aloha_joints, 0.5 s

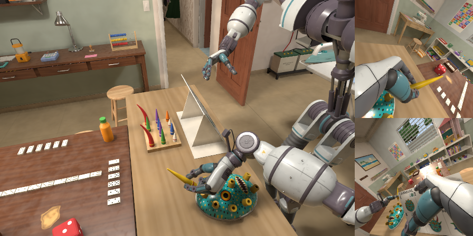R joints 52 108 -78 136 -147 -21 -76, 382 -283 1077, -1 91 -42, 100 2 1, 119, tips 21 -14 152, 30 130 154, 6 130 154. L joints 42 50 -58 121 -8 -78 163, 661 198 896, 74 -42 -52, -35 -91 24, 5, tips 21 -41 153, 24 -76 155, 9 -56 78. Torso joints 525. Base. Camera 763 662 1541, -12 -79 -60, -98 18 -4
[0.739, 0.867, -1.019, 2.117, -0.133, -1.353, 2.838, 0.04, 0.021, -0.041, 0.153, 0.024, -0.076, 0.155, 0.009, -0.056, 0.078, 0.909, 1.876, -1.355, 2.380, -2.569, -0.374, -1.333, 1.00, 0.021, -0.014, 0.152, 0.030, 0.130, 0.154, 0.006, 0.130, 0.154, 0.525, 0.000, 0.000, 0.000]

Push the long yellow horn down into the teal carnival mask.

[0.359, 0.820, -0.694, 2.106, -0.541, -0.980, 3.021, 0.00, 0.023, -0.054, 0.149, 0.026, -0.063, 0.151, 0.009, -0.056, 0.078, 0.908, 1.876, -1.354, 2.380, -2.571, -0.375, -1.331, 1.00, 0.021, -0.013, 0.152, 0.030, 0.130, 0.154, 0.006, 0.130, 0.155, 0.525, 0.000, 0.000, 0.000]
